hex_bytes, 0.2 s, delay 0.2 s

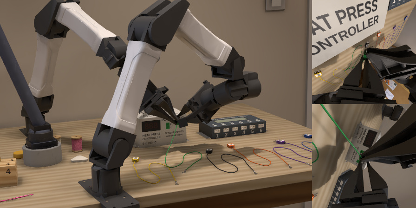R 56 327 1396, -54 40 74, -59 -81 1, 15. L 42 329 1379, 63 74 -22, 75 -66 -4, 7. Camera 413, -1 20 98, 100 4 0

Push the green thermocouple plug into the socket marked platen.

800800800800800800A0E800800800800800800FFF
